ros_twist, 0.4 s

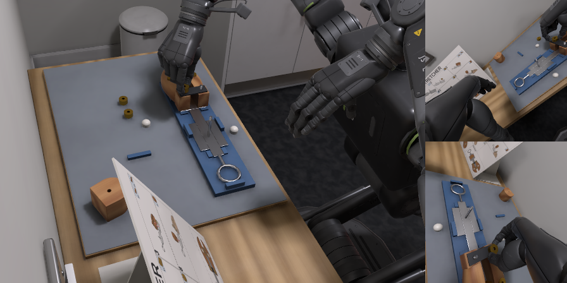R 480 -172 90, -2 0 -100, 67 74 -1, 6, tips 14 32 124, 16 62 125, 7 45 63, -10 41 57, -22 41 51. L 310 105 208, 0 0 -100, -100 0 0, 96, tips 15 12 123, 21 -106 124, 4 -106 125, -13 -107 122, -28 -104 102. Camera 715 605 718, -27 -66 -70, -95 30 9

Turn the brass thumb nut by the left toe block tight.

right_twist: {linear: {x: 0.000, y: 0.002, z: 0.002}, angular: {x: 0.01, y: 0.00, z: -1.75}}
right_gripper: {position: 0.000}
right_thumb: {thumb_x: 0.000, thumb_y: 0.000, thumb_z: 0.000}
right_index: {index_x: 0.000, index_y: 0.000, index_z: 0.000}
right_middle: {middle_x: 0.000, middle_y: 0.000, middle_z: 0.000}
right_ring: {ring_x: 0.001, ring_y: 0.004, ring_z: -0.002}
right_little: {little_x: 0.000, little_y: 0.000, little_z: 0.000}
left_twist: {linear: {x: 0.000, y: -0.001, z: 0.000}, angular: {x: 0.00, y: 0.00, z: 0.00}}
left_gripper: {position: 0.096}
left_thumb: {thumb_x: 0.000, thumb_y: 0.000, thumb_z: 0.000}
left_index: {index_x: 0.000, index_y: 0.000, index_z: 0.000}
left_middle: {middle_x: 0.000, middle_y: 0.000, middle_z: 0.000}
left_ring: {ring_x: 0.000, ring_y: 0.000, ring_z: 0.000}
left_little: {little_x: 0.000, little_y: 0.000, little_z: 0.000}
